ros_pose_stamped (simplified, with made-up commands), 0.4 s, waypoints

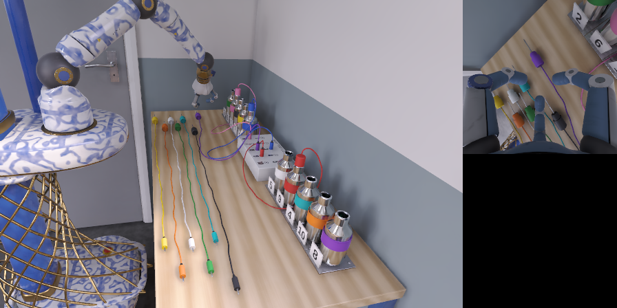R 547 371 114, 3 54 -84, 36 -79 -49, 44, tips 0 -30 133, 26 15 133, -26 15 133. Base. Camera 320 -973 559, 25 85 -47, 97 -25 6
pose: {position: {x: 0.5467, y: 0.3712, z: 0.1144}, orientation: {x: -0.944, y: -0.174, z: -0.067, w: 0.271}}
gripper: {position: 0.0442}
thumb: {thumb_x: 0.0000, thumb_y: -0.0303, thumb_z: 0.1327}
index: {index_x: 0.0258, index_y: 0.0149, index_z: 0.1325}
middle: {middle_x: -0.0262, middle_y: 0.0148, middle_z: 0.1328}
base: {forward: 0.0000, left: 0.0000, turn_left: 0.000}

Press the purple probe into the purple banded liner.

pose: {position: {x: 0.5412, y: 0.4088, z: 0.0603}, orientation: {x: -0.940, y: -0.023, z: -0.010, w: 0.339}}
index: {index_x: 0.0259, index_y: 0.0150, index_z: 0.1324}
middle: {middle_x: -0.0264, middle_y: 0.0154, middle_z: 0.1321}
